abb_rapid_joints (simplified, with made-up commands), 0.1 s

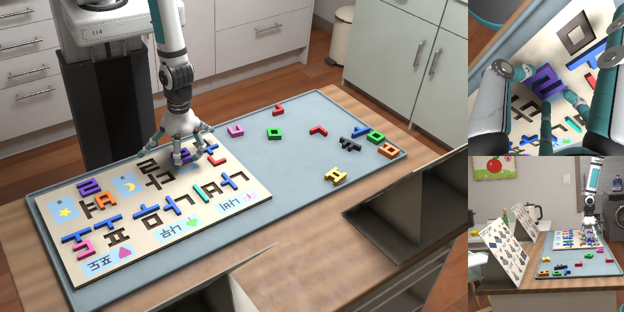R joints -10 43 123 0 14 6, 460 71 847, 0 0 -100, 100 6 0, 62, tips 0 -38 147, 113 -36 129, 23 32 146, -23 32 146, -109 -35 133. Torso joints 785. Base. Camera 1432 -268 1698, -68 35 -65, 45 89 1
MoveAbsJ [-9.9,43.2,122.9,0.0,13.7,6.2], v10, fine, tool0;
g_MoveTo 62.0;
Set_thumb [0.0,-38.3,146.7];
Set_index [112.8,-36.3,129.4];
Set_middle [22.9,31.8,146.4];
Set_ring [-23.1,32.0,146.5];
Set_little [-109.3,-35.2,132.5];
Set_torso [785.4];
Set_base [0.0,0.0,0.0];

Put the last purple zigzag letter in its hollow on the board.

MoveAbsJ [-10.0,44.7,122.4,-0.2,12.8,6.5], v80, fine, tool0;
g_MoveTo 53.4;
Set_thumb [0.0,-33.3,146.7];
Set_index [113.0,-36.3,129.3];
Set_middle [20.9,27.9,146.4];
Set_ring [-20.1,28.0,146.5];
Set_little [-112.9,-36.3,128.9];
Set_base [-0.1,0.2,0.0];
